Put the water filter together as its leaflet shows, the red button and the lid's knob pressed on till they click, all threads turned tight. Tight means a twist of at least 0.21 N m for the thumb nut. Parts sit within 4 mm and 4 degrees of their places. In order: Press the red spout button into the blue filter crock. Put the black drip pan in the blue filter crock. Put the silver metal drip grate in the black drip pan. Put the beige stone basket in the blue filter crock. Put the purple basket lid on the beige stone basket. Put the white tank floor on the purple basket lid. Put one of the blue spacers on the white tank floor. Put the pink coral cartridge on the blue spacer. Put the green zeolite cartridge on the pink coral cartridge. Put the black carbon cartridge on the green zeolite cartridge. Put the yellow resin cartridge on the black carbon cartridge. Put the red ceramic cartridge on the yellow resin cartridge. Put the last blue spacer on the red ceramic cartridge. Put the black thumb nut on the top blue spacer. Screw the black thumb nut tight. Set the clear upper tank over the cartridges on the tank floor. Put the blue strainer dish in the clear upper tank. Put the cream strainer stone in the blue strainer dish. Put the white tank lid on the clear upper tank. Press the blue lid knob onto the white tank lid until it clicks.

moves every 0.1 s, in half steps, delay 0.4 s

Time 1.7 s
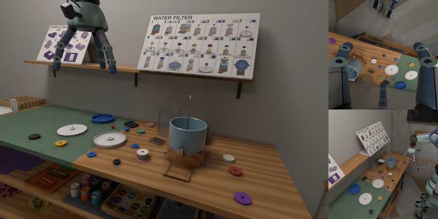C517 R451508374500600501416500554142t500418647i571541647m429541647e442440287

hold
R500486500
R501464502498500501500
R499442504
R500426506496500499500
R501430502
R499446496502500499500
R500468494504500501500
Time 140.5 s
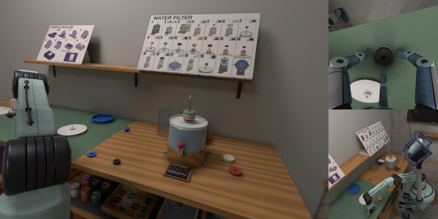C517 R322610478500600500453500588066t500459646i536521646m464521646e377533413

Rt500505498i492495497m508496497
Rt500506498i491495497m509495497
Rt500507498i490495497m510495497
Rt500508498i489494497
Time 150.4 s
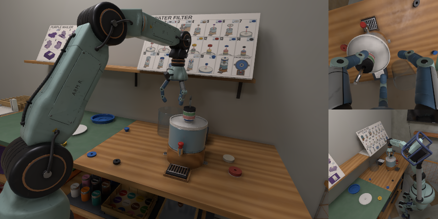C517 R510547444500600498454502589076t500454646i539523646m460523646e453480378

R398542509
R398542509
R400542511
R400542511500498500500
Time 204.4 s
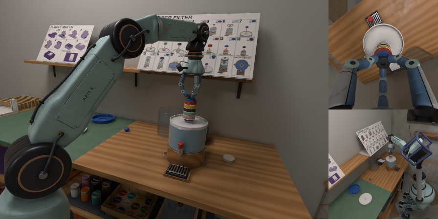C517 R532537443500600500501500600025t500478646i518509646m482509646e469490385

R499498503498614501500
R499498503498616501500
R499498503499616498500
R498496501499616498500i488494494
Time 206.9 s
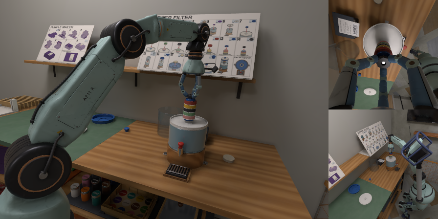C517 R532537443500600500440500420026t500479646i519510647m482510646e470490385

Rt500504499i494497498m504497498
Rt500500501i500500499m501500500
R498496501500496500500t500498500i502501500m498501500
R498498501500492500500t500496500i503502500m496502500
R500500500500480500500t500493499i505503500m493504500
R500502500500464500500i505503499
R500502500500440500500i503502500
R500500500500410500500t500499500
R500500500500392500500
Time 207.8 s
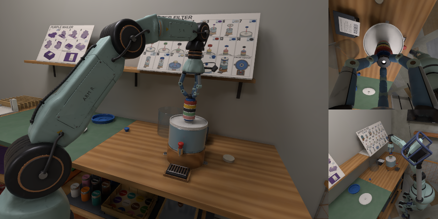C517 R532537443500600500445500417033t500475647i522512647m480512646e470490385

R500500500501386502500
R500500500501386502500
R502502499500388500500
R499500498502386499500
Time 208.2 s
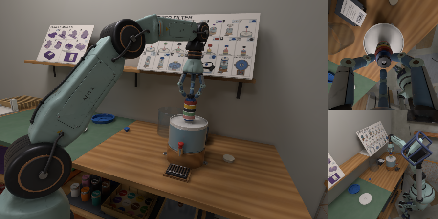C517 R532537443500600500496500400043t500471646i526514647m475514646e470490385

R500500500503388501500
R500500500501388502500
R500500500500386500500
R500500500500388500500
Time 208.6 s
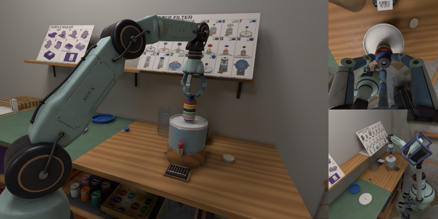C517 R532537443500600500575499433043t500471646i526514647m475515646e469490385

R500500500501388502500
R500500500501386502500
R500500500500386500500
R500500500500388500500
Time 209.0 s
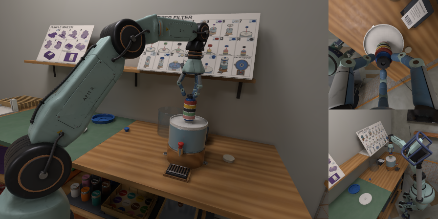C517 R532537443500600500599500513043t500471646i526514647m475515646e469490385

R500500500501386502500
R500500500501388502500
R500500500502388499500
R500500500502388499500
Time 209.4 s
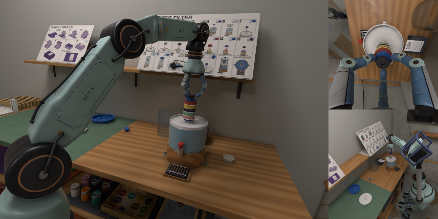C517 R532537443500600500554500584043t500471646i526514647m475515646e470490385

R500500500500388500500
R500500500501384502500
R500500500501384502500
R500500500500386500500
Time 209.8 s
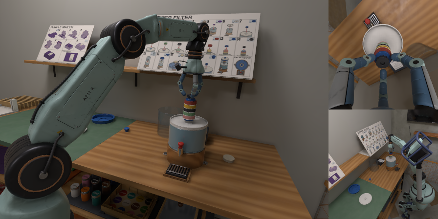C517 R532537443500600500471500596043t500471646i526514647m475515646e469490385

R500500500502388499500
R500500500502388499500
R500500500500388500500
R500500500500414500500
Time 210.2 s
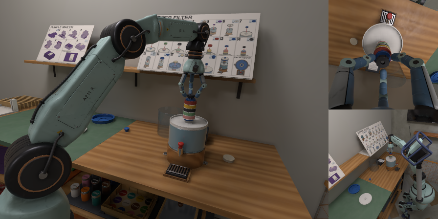C517 R532537443500600500408500539043t500471646i526514647m475515646e470491385

R500500500500458500500
R500500500500490500500
R500500500
hold
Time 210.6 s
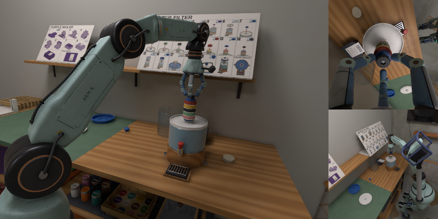C517 R532537443500600500410500457043t500471646i526514647m475515646e470490385

Rt500504500i495498500m504498500
R500500500500502500500
R500500500500506500500t500504500i495497500m504498500
R500502500500508500500t500504500i495497500m504498500
R500502500500520500500t500504500m504498500
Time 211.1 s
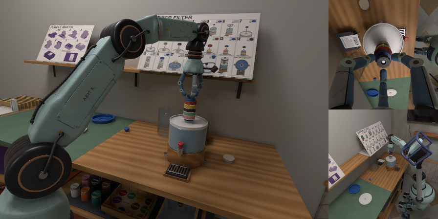C517 R532537443500600500414500448043t500471646i526514647m475514646e470490385

R500500500500536500500t500503499i494497498m505497498
R500500500500560500500t500509496i486492493m513493494
R500500500500588500500t500507497i488494494m509494495
R500500500500608500500t500508497i488494494m509494495
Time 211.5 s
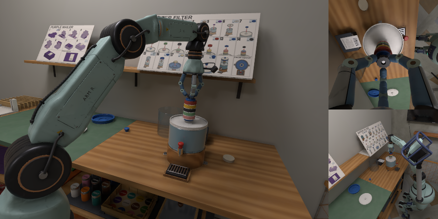C517 R532537443500600500412500453031t500476646i520511647m480512647e470490385

R500498500500614500500t500510496i485493492m512493494
R500498500497614499500t500512494i482492490m514492492
R499498498497614499500t500513494i481491489m516491491
R497498499500612500500
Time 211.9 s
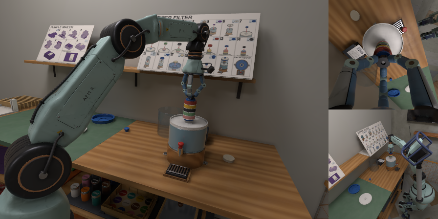C517 R532537443500600500400500506026t500478646i519509646m483510645e470490385

R497498499500614500500t500514494i480490489m518491491
R497498499500616500500t500514493i480489489m518491490
R498498501500616500500m519491490
R498498501498614501500
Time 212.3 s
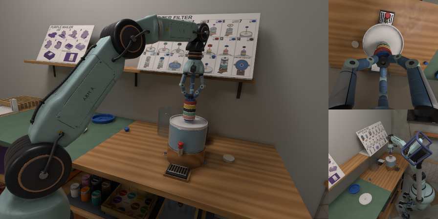C517 R533537443500600500440500580025t500479645i518510646m483509645e469490385

R498498501498612501500
R496498501500612500500
R496496501499614498500
R496496501500614500500
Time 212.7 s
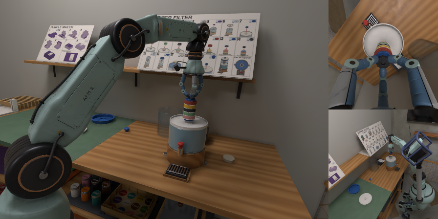C517 R533537443500600500523500597025t500479645i518510646m482509645e470490385

R496498501500614500500
R497496503500612500500
R497496503500612500500
R499496503500614500500
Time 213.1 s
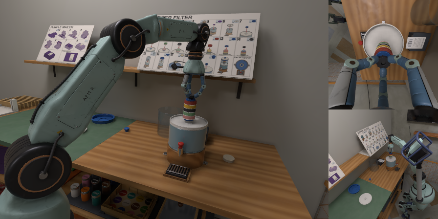C517 R533537443500600500589500545025t500479645i518510646m482510645e470490385

R499496503498614501500
R499496503497614499500
R499496503499616498500
R499496503499612498500
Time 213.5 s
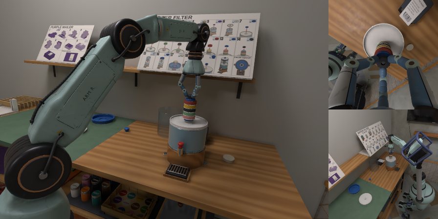C517 R532537442500600500592500462025t500479645i518510646m483510645e470490385

R499496503500612500500
R499496503500614500500
R501496502499612498500
R501496502499590498500
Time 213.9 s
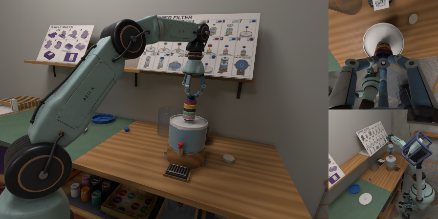C517 R532537443500600499530500405025t500480645i518510646m483510645e470491385

R500496500500544500500
hold
Rt500510496i483490491m515492492
Rt500508497i486492493m512494494
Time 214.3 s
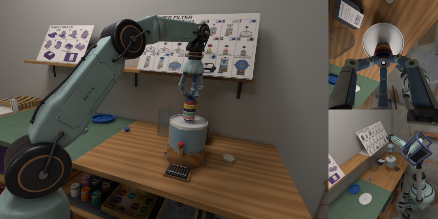C517 R532537443500600500449500414025t500480645i518510646m483510645e470491385

Rt500504499i493496497m506497498
R500496500502498499500t500501500i499500500m501500500
R500498500502496499500t500498500i501501500m498501500
R500498500500492500500t500496499i503502499m497502499
R500500500500480500500t500494499i506504499m494503499
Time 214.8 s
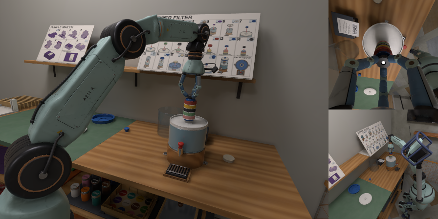C517 R532537443499600500440499420025t500479645i519510646m483510645e470491385

R501502502500464500500t500495500m494503500
R500500500500440500500t500497501
R500500500500410500500t500498501m498501501
R500500500502394499500t500499501m499501501
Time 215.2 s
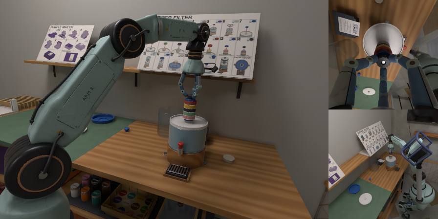C517 R532537443500600500445500417032t500476645i521511646m480512645e470490385

R500500500503386501500
R500500500501386502500
R500500500500386500500
R500500500502384499500
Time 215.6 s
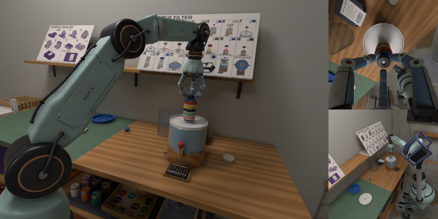C517 R532537443500600500496500400042t500471646i526515646m475514646e470490385

R500500500503384501500
R500500500501386502500
R500500500500388500500
R500500500500388500500
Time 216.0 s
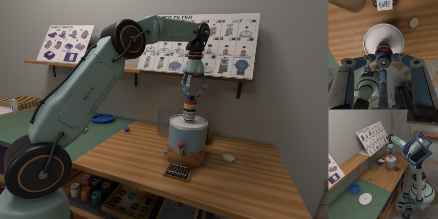C517 R532537443500600500574500432043t500471646i526515646m475515647e470490385

R500500500500388500500
R500500500501386502500
R500500500501386502500
R500500500503384501500
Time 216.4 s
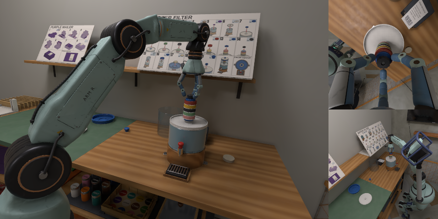C517 R532537443500600500599500513043t500471646i526515646m475515647e470491385

R500500500502388499500
R500500500500386500500
R500500500500388500500
R500500500500388500500
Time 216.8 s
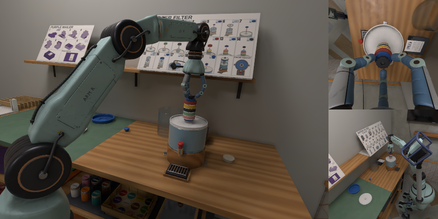C517 R532537443500600500554500584043t500471646i526515646m475515647e470491385

R500500500500386500500
R500500500501388502500
R500500500501386502500
R500500500502384499500
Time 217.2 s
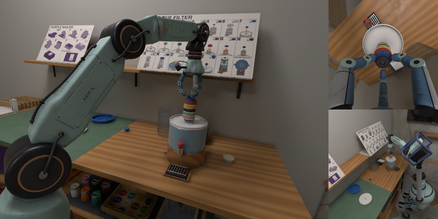C517 R532537443500600500470500595043t500471646i526515646m475515647e470490385

R500500500502386499500
R500500500500386500500
R500500500500388500500
R500500500500410500500
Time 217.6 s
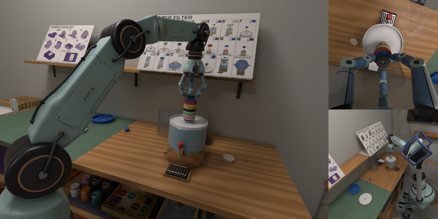C517 R532537443500600500408500539043t500471646i526515646m475515647e470490385

R500500500500458500500
hold
hold
hold
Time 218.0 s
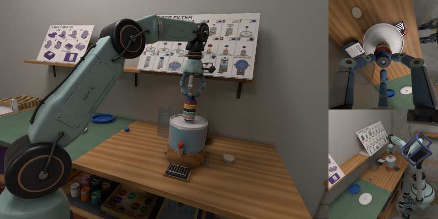C517 R532537443501600500410500457043t500471646i526515646m475515647e469490385

hold
R500502500
R500504500
hold
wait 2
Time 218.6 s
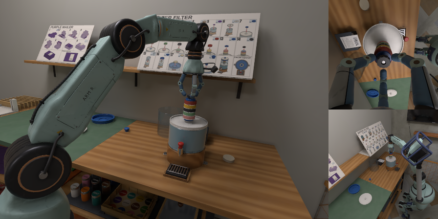C517 R532537443501600500414500448043t500471646i526515646m475515647e469490385

Rt500504500i497498500m504497500
R500500500501502502500
R500500500501506502500t500505500i497498500m504497500
R502500499500512500500t500504500i497498500m504498500
R499500498500528500500t500504500i497498500m504498500
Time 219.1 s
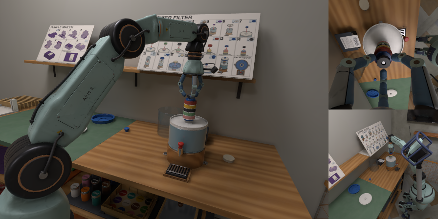C517 R532538443501600500414500448042t500472646i525514646m475515647e469490385

R499500498500546500500i497498500
R500500500500576500500t500499500i499500500m501500500
R500500500499602498500t500505498i495498498m506496497
R500500500497612499500t500510496i489494495m512492494
